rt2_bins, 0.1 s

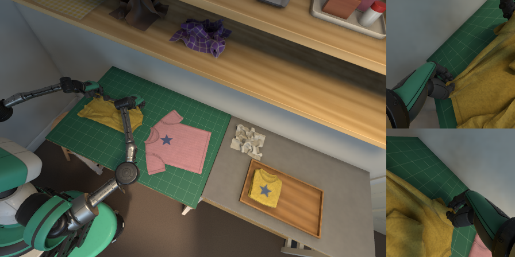R 752 -131 46, 3 0 -100, 99 17 3, 0, tips 17 46 121, 22 61 125, 4 59 124, -13 55 122, -28 57 109. L 728 110 30, 4 -1 -100, -99 12 -4, 0, tips 17 -46 120, 21 -61 125, 4 -62 124, -12 -57 122, -28 -59 109. Base. Camera 249 -604 1007, 48 10 -87, 40 -91 12

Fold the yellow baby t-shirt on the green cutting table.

0 125 128 129 129 124 127 255 128 128 128 128 128 128 128 128 128 128 128 128 128 128 128 126 128 129 128 126 128 255 128 128 128 128 128 128 128 128 128 128 128 128 128 128 128 128 128 128
